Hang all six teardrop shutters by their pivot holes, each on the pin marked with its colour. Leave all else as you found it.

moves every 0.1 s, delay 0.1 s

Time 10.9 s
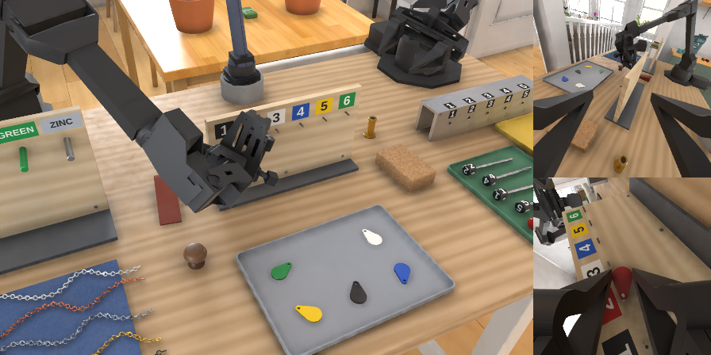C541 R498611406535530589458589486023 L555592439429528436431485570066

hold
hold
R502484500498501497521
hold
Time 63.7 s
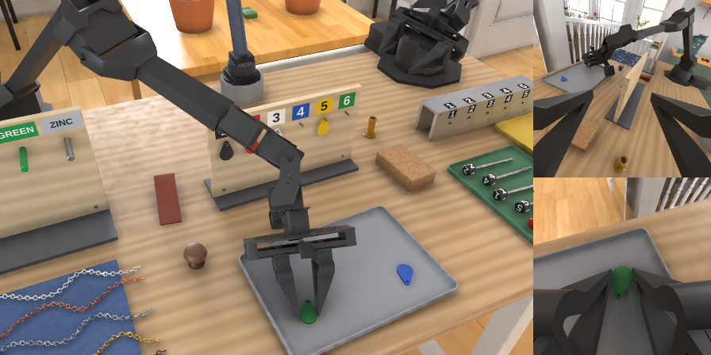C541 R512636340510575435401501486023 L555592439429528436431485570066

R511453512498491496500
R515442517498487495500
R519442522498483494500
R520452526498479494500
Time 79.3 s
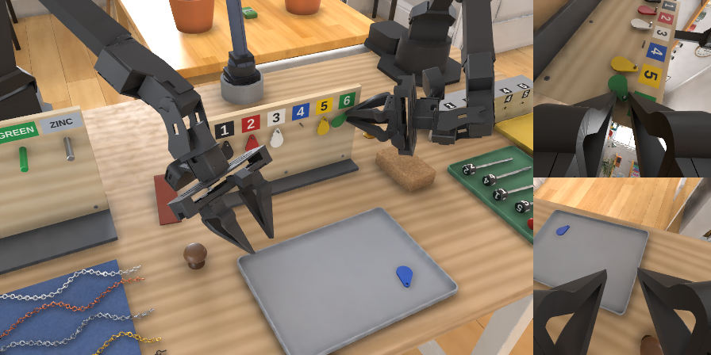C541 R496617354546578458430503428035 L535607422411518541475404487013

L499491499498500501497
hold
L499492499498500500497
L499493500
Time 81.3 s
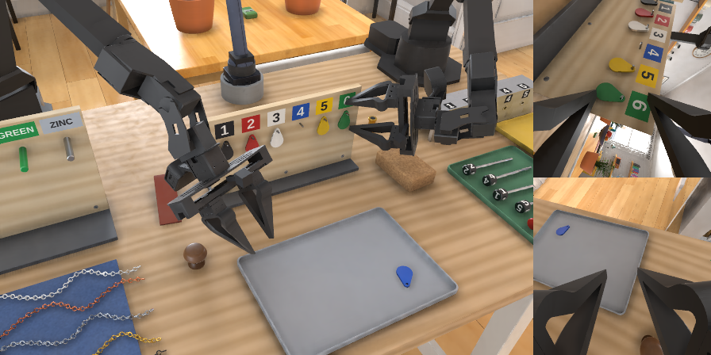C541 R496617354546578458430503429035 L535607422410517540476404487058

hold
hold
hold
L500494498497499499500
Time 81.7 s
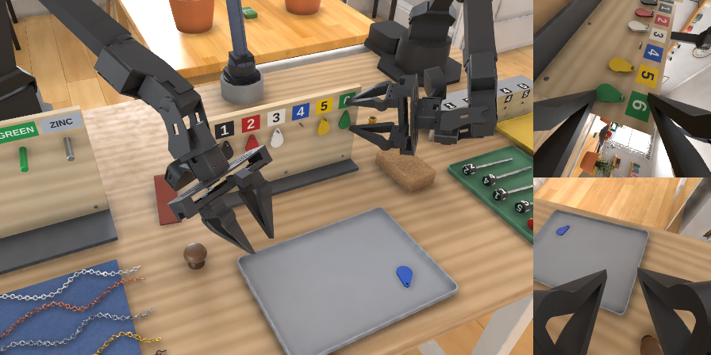C541 R496617354546578458430503429035 L535607422410517540476404487058

L501497496495497497500
L502498490492494496500
L503496484489491497500
L503491475486487499500
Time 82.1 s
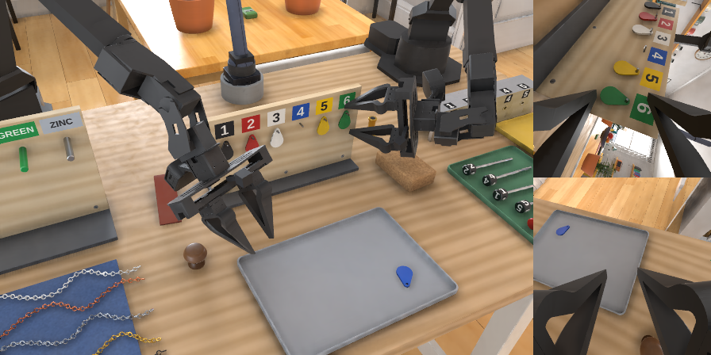C541 R496617354546578458430503429035 L535609421410520538473404488058

L502488467483483500500
L498487462481481501500
L493489461480481502497
L489495461481481502500
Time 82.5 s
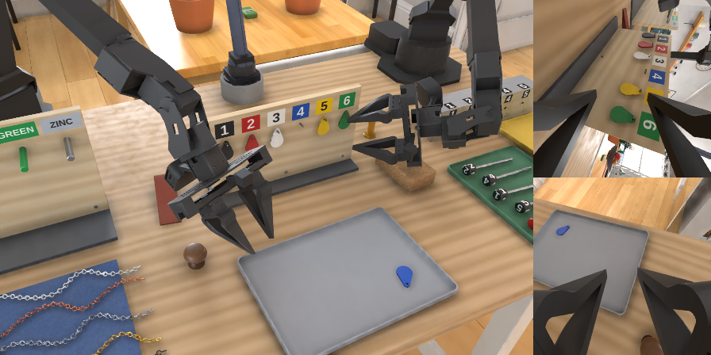C541 R496617354546578458430503429035 L536612413406526520473404496058

L486501461482481501497
L484503461482481501500
L484504461483482500497
L485504462483482499500
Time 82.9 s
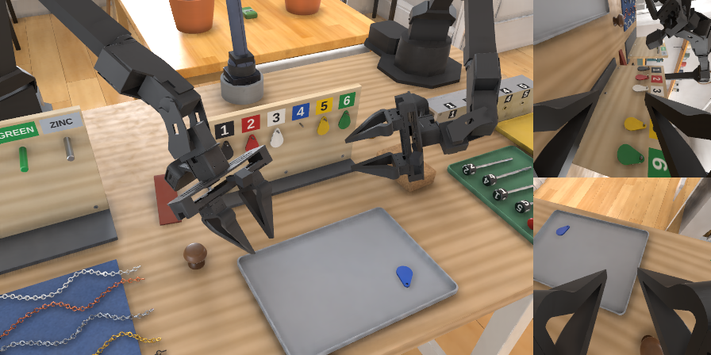C541 R496617354546578458430503429035 L533614400404527495473404510052

L486502462483481498497
L487499462482481497500
L488498462482481496497
L491498463483481494500
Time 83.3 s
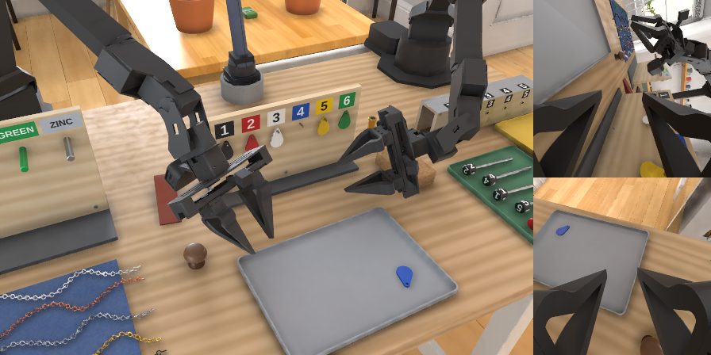C541 R496617354546578458430503429035 L528616388408526471467409523046

L494498463484481492497
L496497465486482491500
L497497467486482490497
L498496469487483488500
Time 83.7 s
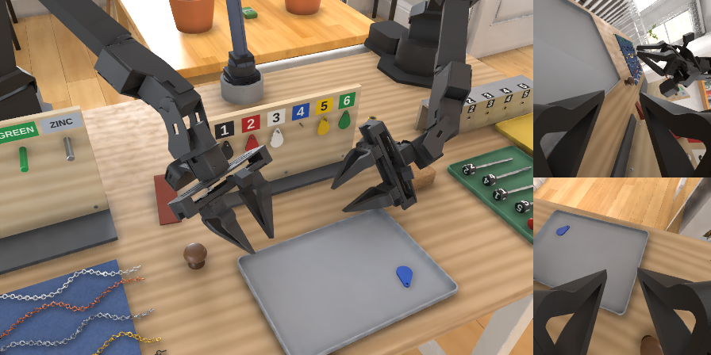C541 R496617354546578458430503429035 L526619379417527452455416530040

L499497471488483487500
L500496473489483485500
L502496475491484484500
L504495478493485483500
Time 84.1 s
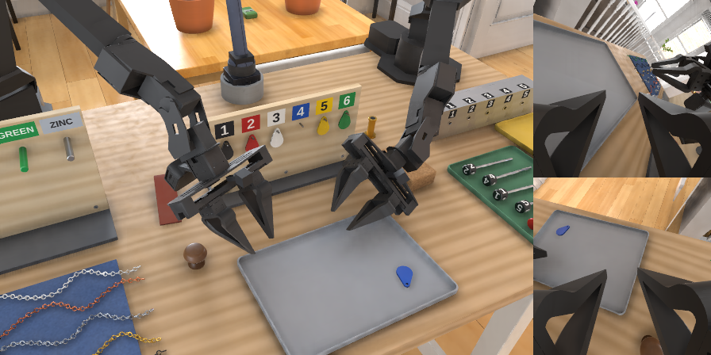C541 R496617354546578458430503429035 L527622369434532432435431531037

L506494480494486483497
L508493483496487481500
L509491484498488481500
L508490487499490484500
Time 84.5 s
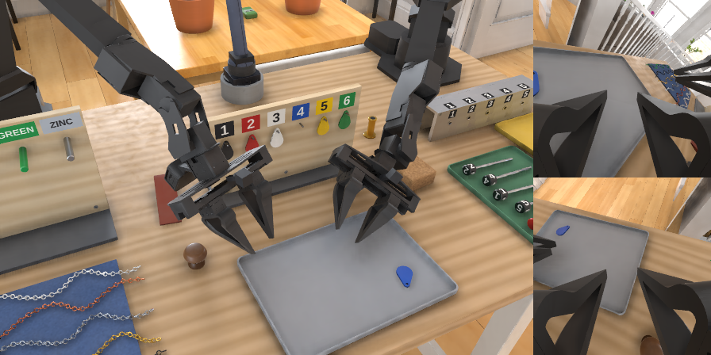C541 R496617354546578458430503429035 L529624363453540421417450524034

L506490490500493487500
L505489492500496489500
L505489493500497490500
L506489494502498489500
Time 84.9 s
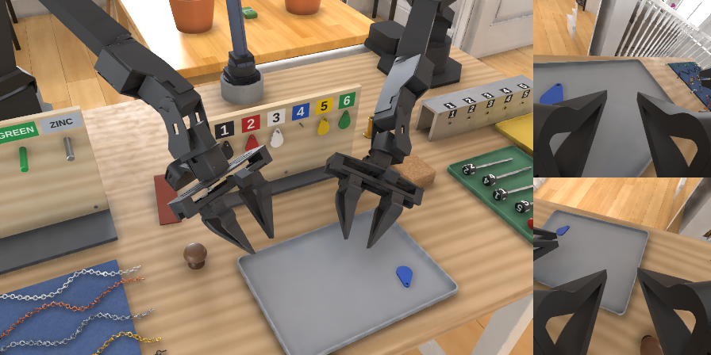C541 R496617354546578458430503429035 L532624361469548418407465515034

L510488493504497486500
L518489492506496484500
L526491491508496482500
L531496491510497482500
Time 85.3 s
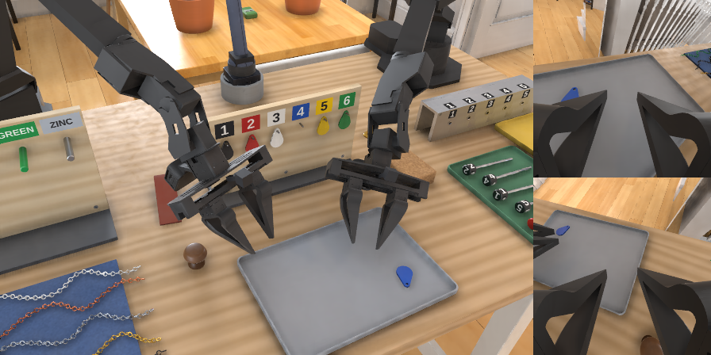C541 R496617354546578458430503429035 L536624360480557420402481512034

L535504489510498485500
L535509489509498489500
L529512490507499493500
L520508492505499496500
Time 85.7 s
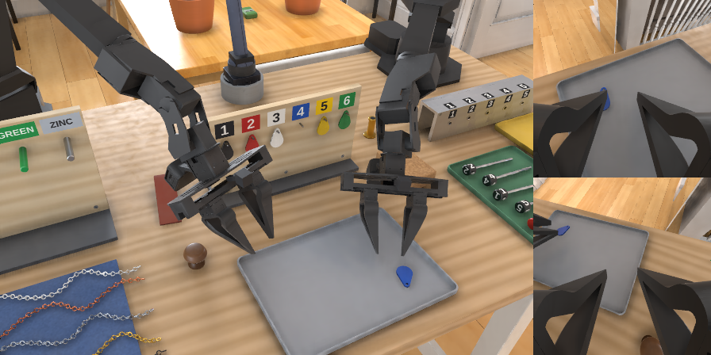C541 R496617354546578458430503429035 L544627358492568427400498510034

L510502494
L504496496500500500500
hold
L500490496
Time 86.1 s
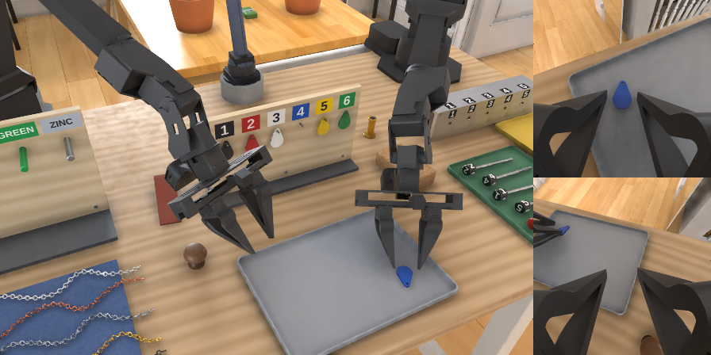C541 R496617354546578458430503429035 L551633357497574432400503509034

hold
hold
L501493495498499501500
L502496495498499502500
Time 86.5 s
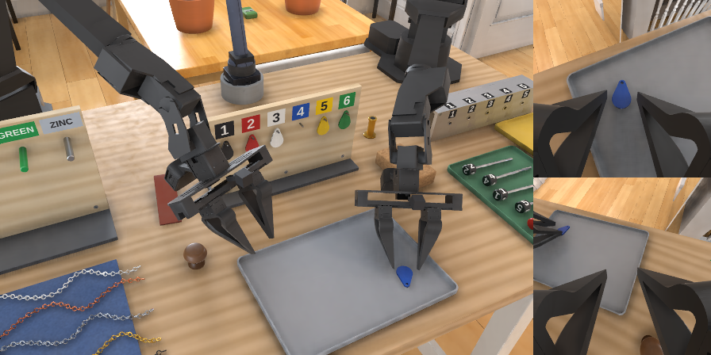C541 R496617354546578458430503429035 L551634357496574433400503509034

L502497494499499503500
L503496494498499503500
L504496495498499502500
L504498497499499501500
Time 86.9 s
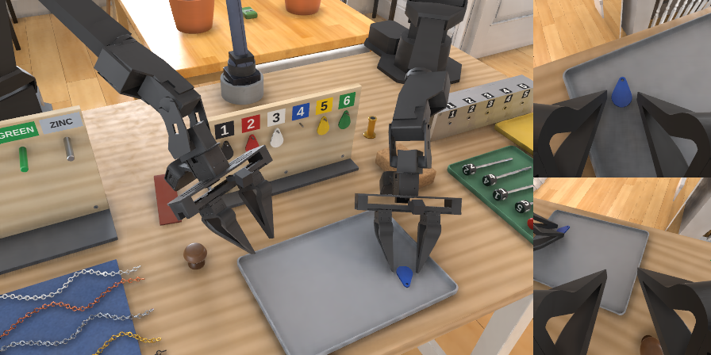C541 R496617354546578458430503429035 L551636357496575433400502509034

L505499499
hold
L504499499500500500495
L504499500500500499500
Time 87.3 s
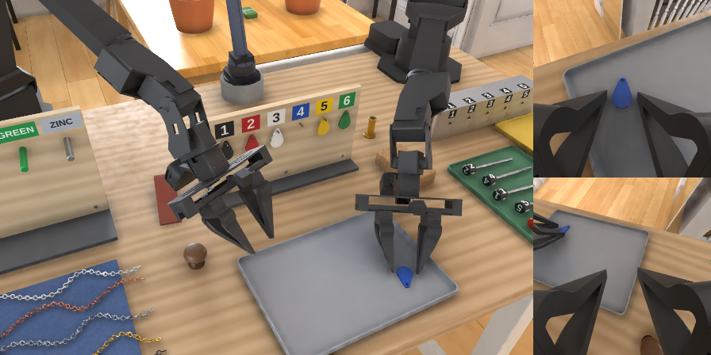C541 R496617354546578458430503429035 L551636357495574433400501508034

L505499500500500499495
hold
L506499499500499499495
hold
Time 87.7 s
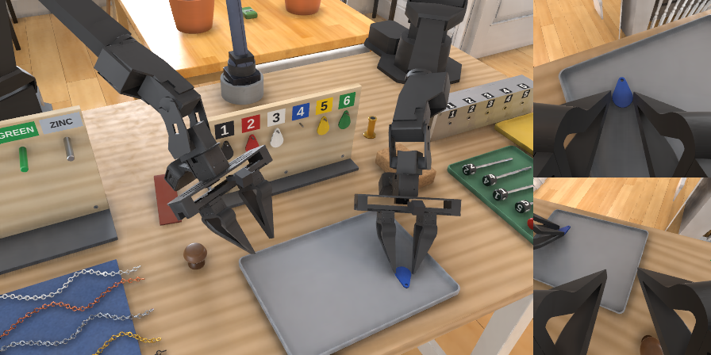C541 R496617354546578458430503429035 L550636357495574433400501509025

hold
hold
L506499499500500499495
hold
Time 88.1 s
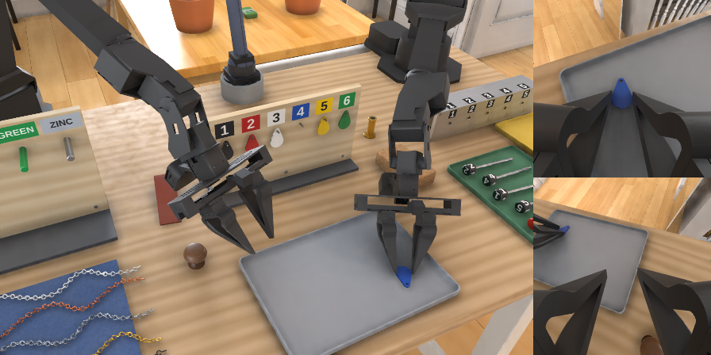C541 R496617354546578458430503429035 L551636357495574433400501508023

hold
L497483500497500501500
L488468502494500503500
L478457506490500506500
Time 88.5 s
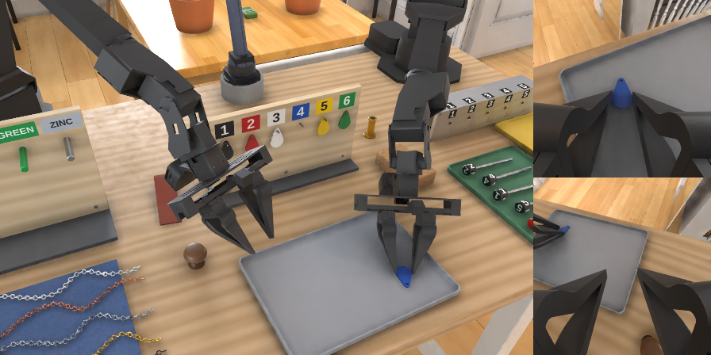C541 R496617354546578458430503429035 L551636357495574432400501508023

L468448508487501510500
L461440509483502515500
L460441509481503519500
L465447508482504522500
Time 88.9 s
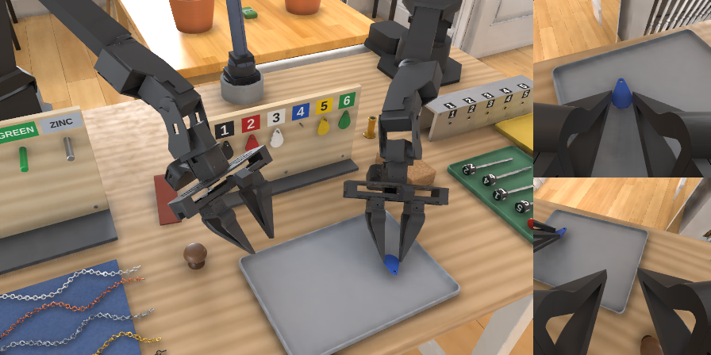C541 R496617354546578458430503429035 L546632359492570429400495507023

L470453507483506523500
L475458505485507523500
L478462504487508523500
L481470504490509523500
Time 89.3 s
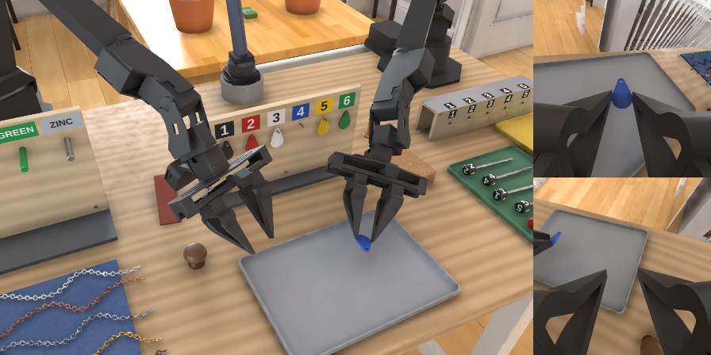C541 R496617354546578458430503429035 L534624363473554420405471513023

L482476505493510524500
L481478508495513523500
L481477509495515521500
L482475509496516521500
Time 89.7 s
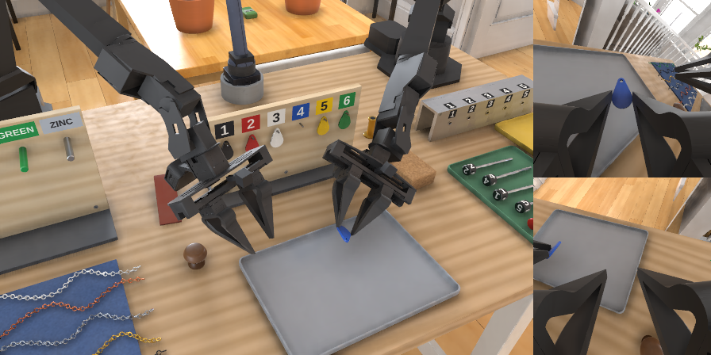C541 R496617354546578458430503429035 L527622366453540421417449523023

L483475509497516521500
L487478510499517520500
L489479511501518519500
L492478513502519517500
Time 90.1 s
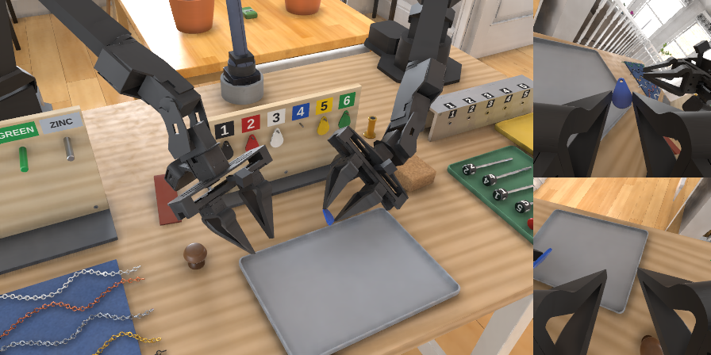C541 R496617354546578458430503429035 L522617369433526431437432536023

L494478515502519516500
L495478518503520515500
L496479520504521514500
L498480522505522512500
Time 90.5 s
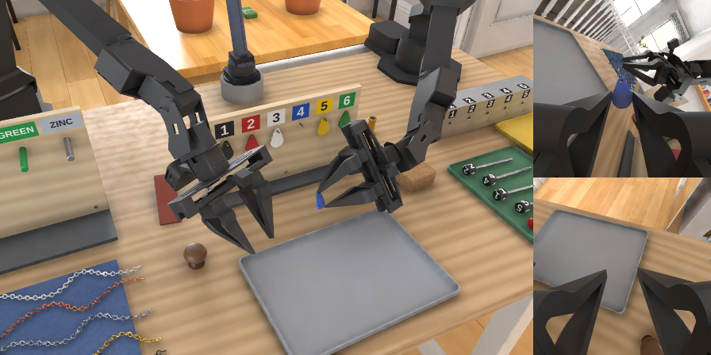C541 R496617354546578458430503429035 L520614374418516445456421542023

L501482523506522511500
L504483523506522509500
L506484523507523508500
L508486524508523506500
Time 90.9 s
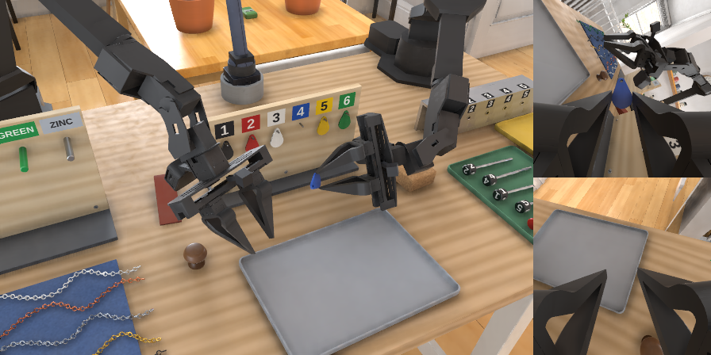C541 R496617354546578458430503429035 L519611383405508470480412542023

L509487526508523505500
L509488526508523505500
L509488527508523504500
L508488527509523504500
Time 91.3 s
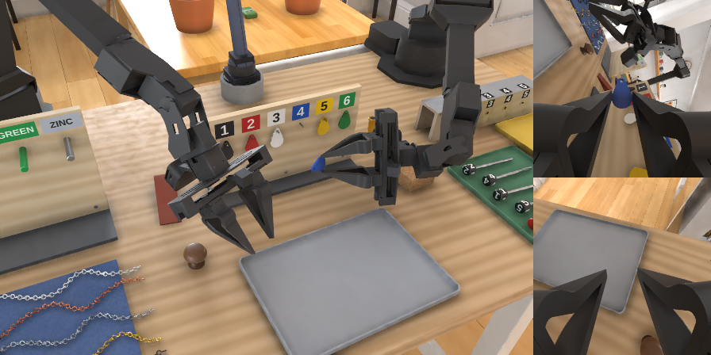C541 R496617354546578458430503429035 L521609391400504495495406534023

L507488528509523504500
L503489529508523505500
L500490530508523505500
L497490528507522506500
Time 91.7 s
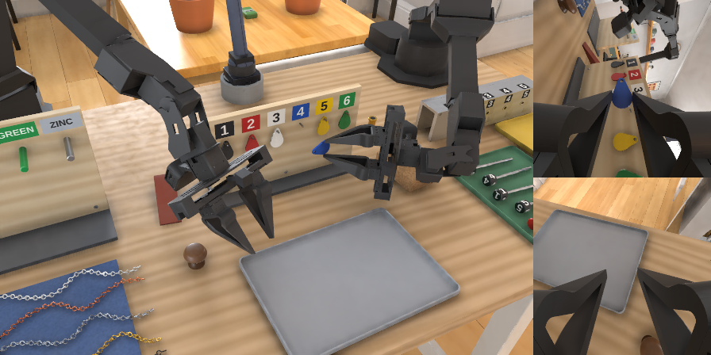C541 R496617354546578458430503429035 L523608400402499520506403522023

L494490526506519506500
L494490521505515506500
L495490516503511505500
L497490510502508504500
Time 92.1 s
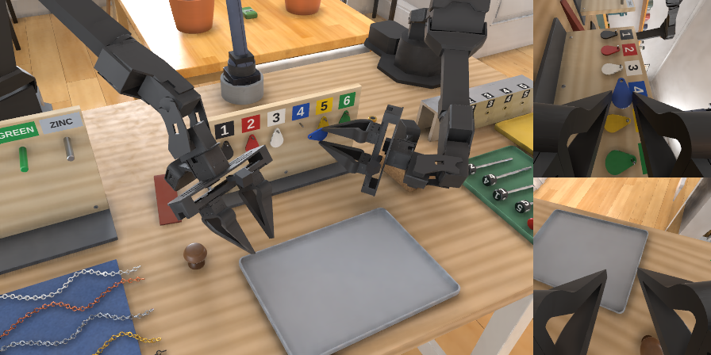C541 R496617354546578458430503429035 L522608409409491540514402510023

L498491506
L499491503
hold
L499491500499501502500
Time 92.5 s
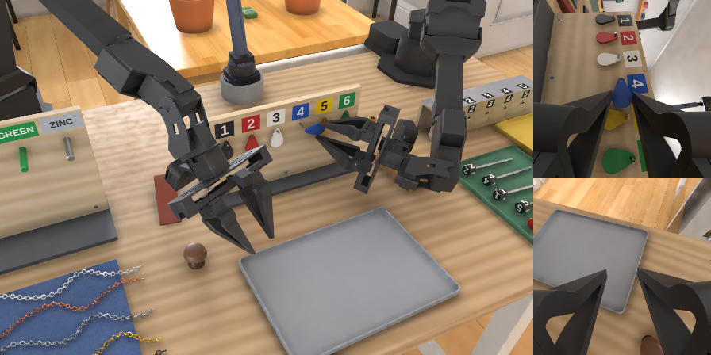C541 R496617354546578458430503429035 L522608411412488545517402506023

hold
hold
L498490500
L497485501497500501500
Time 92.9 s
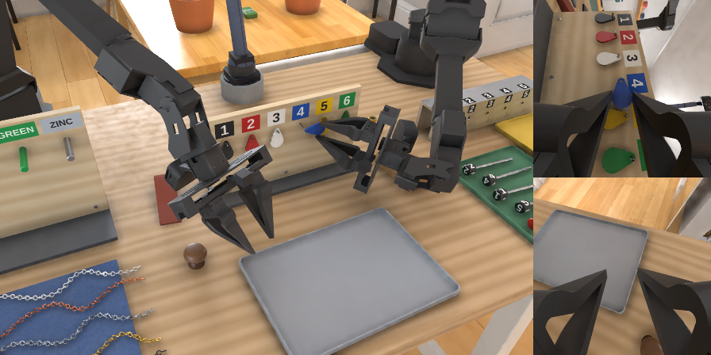C541 R496617354546578458430503429035 L522608411412487546518402506023

L495480503495500501500
L493477504494499501500
L494475504
hold
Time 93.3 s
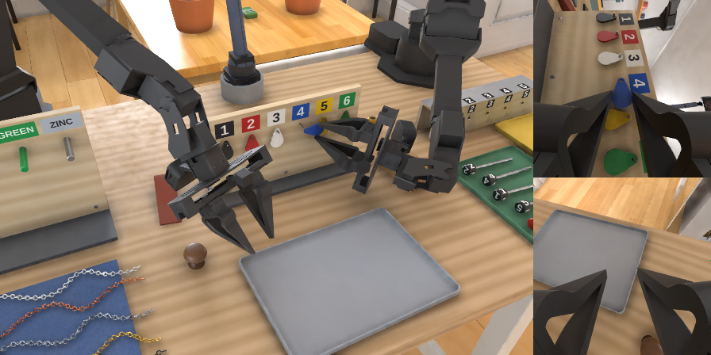C541 R496617354546578458430503429035 L522609412412487545517402506023

hold
hold
hold
hold
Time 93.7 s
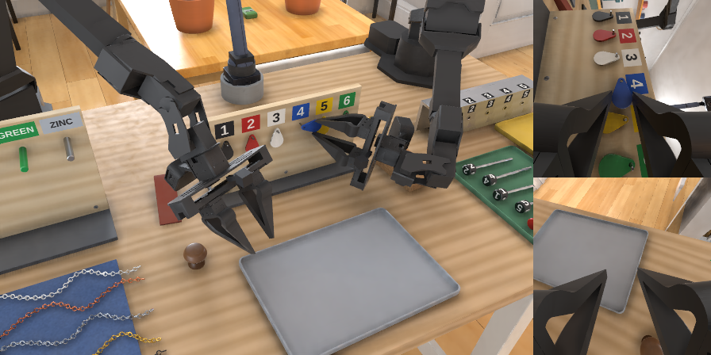C541 R496617354546578458430503429035 L521607413412488545517402507023

hold
hold
L497480502
L497480503
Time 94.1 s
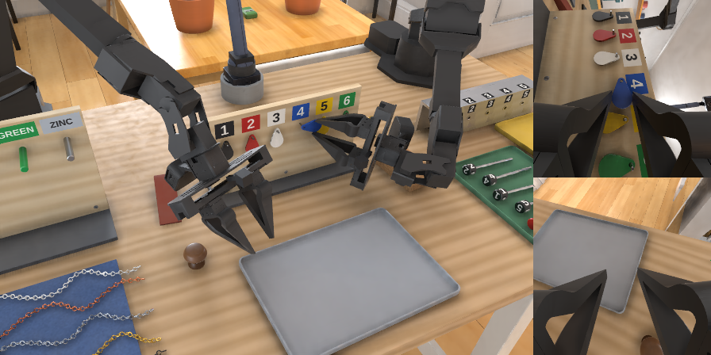C541 R496617354546578458430503429035 L520607413412488545517402507023

L497480503495500500500
hold
hold
hold
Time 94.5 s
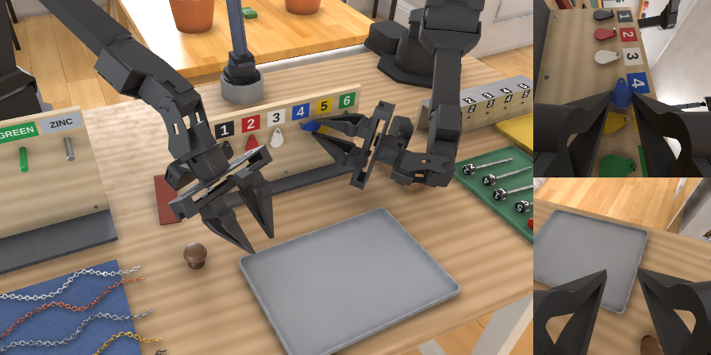C541 R496617354546578458430503429035 L520608413411489545517402507023

L497479502
hold
L497479503
hold
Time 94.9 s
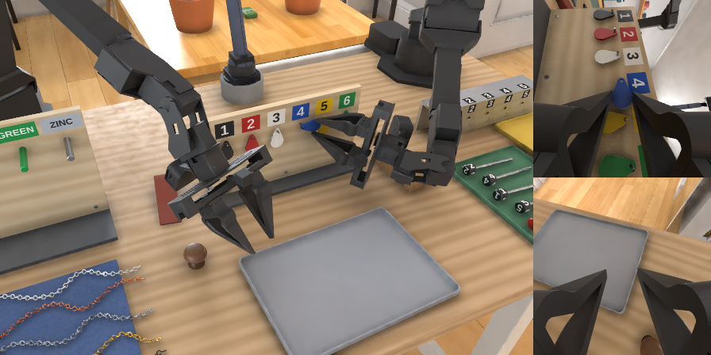C541 R496617354546578458430503429035 L520607413411489545516402508023

hold
hold
hold
L498479501
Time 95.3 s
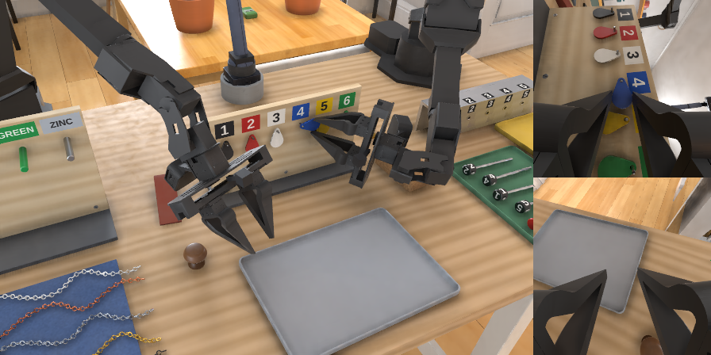C541 R496617354546578458430503429035 L520607414411489545516402508023

L497479503495499501500
L496479505
L496479505495500500500
hold
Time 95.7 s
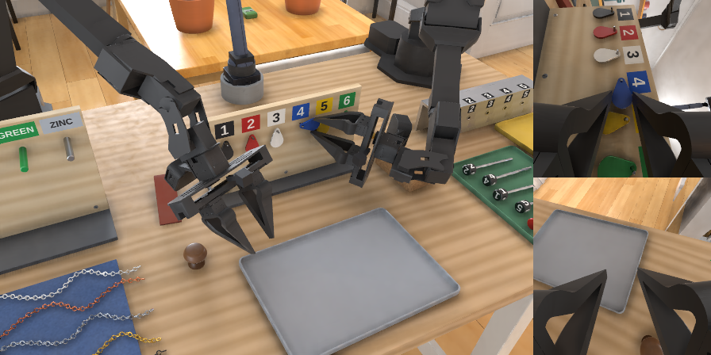C541 R496617354546578458430503429035 L520607414411489544516402508023

hold
hold
L498479500496500501521
hold
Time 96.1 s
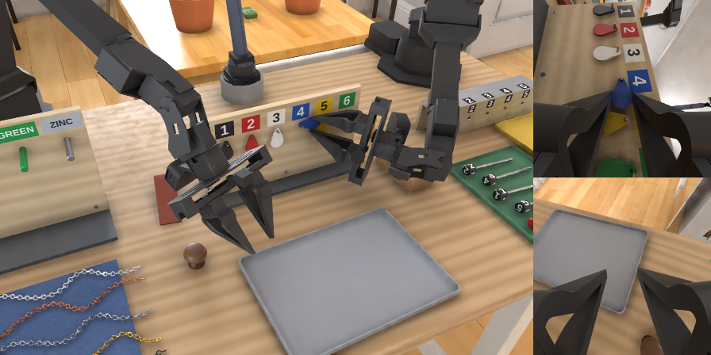C541 R496617354546578458430503429035 L519607415411490545515401508023

hold
hold
L499479500
L501478496494499501500
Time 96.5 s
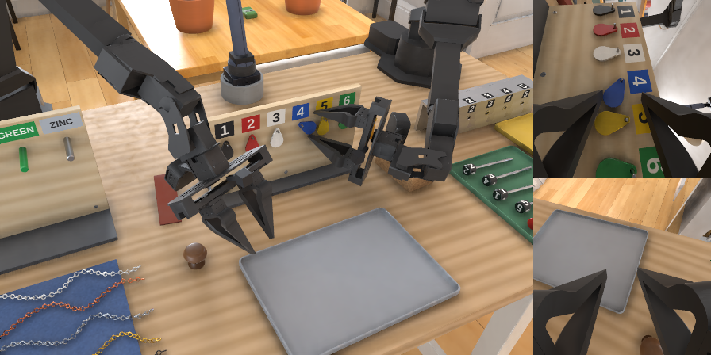C541 R496617354546578458430503429035 L519607415411490545515401508044

L503476492492498500500
L505475487489496498500
L507473482486495496500
L509473478482493493500
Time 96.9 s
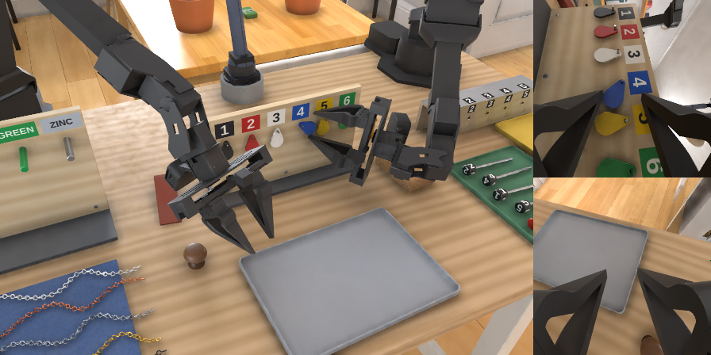C541 R496617354546578458430503429035 L519607414411493544513401511044

L509473475480492491500
L510476473478491490500
L511479472478491489500
L512482474479491490500
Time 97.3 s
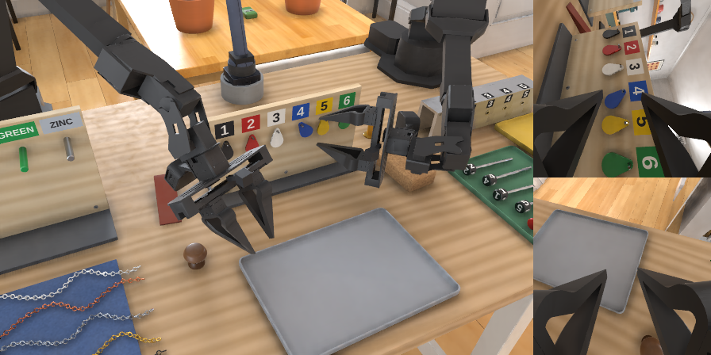C541 R496617354546578458430503429035 L522607407408508538502403525044

L512482476480492491500
L509480480483494493500
L507477484486495495500
L504475489488497497500
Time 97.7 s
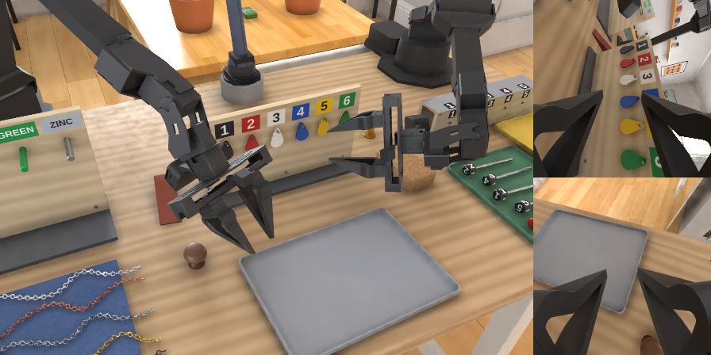C541 R496617354546578458430503429035 L525609401407524528489409540044

hold
L501473495
hold
hold
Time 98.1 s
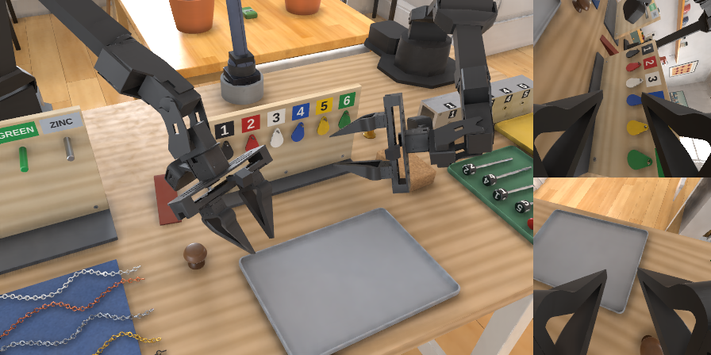C541 R496617354546578458430503429035 L526609399407529525484412544044

L500474497494499501500
hold
hold
hold
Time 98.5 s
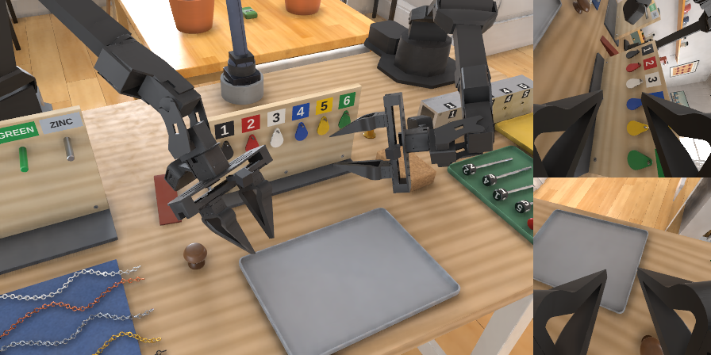C541 R496617354546578458430503429035 L526609398407529524484412545044

hold
hold
hold
hold
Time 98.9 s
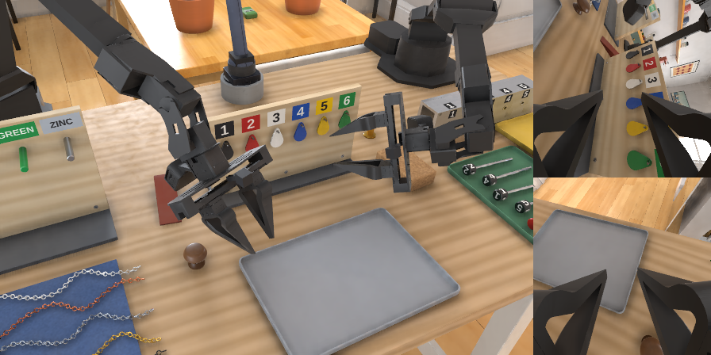C541 R496617354546578458430503429035 L526609398407529524484412545044

hold
hold
hold
hold
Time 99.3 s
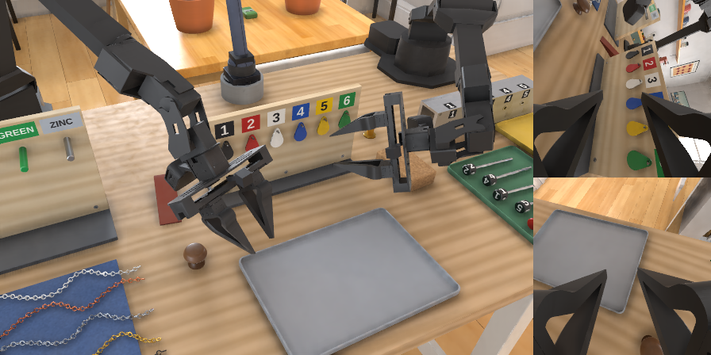C541 R496617354546578458430503429035 L526609398407529524484412545044

hold
hold
hold
hold
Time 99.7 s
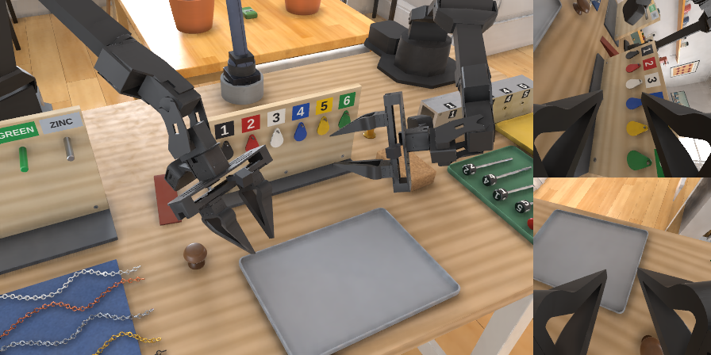C541 R496617354546578458430503429035 L526609398407529524484412545044

hold
hold
hold
hold
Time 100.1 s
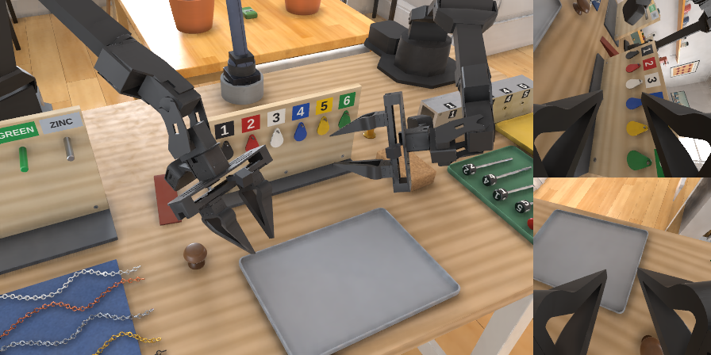C541 R496617354546578458430503429035 L526609398407529524484412545044

done
